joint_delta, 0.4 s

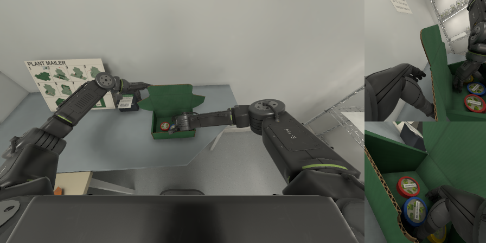R joints 70 16 -111 87 27 -49 80, 509 37 13, 2 1 -100, 91 42 2, 81, tips 12 -10 103, 18 89 104, 3 89 105, -10 90 102, -23 88 86. L joints 49 46 -48 83 102 -54 -36, 577 175 182, 0 -37 -93, -59 75 -29, 79, tips 9 6 104, 18 -85 105, 3 -86 105, -11 -86 102, -23 -84 88. Torso joints 779. Base. Head 0 56. Camera 123 1 637, 56 0 -83, 0 -100 0

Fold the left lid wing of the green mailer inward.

R501495496488521508488500t500501501i500500500m501501501r500500500l500500500 L486516483535477545722476t504480502i500510502m500508500r500503500l500502501 B500500500
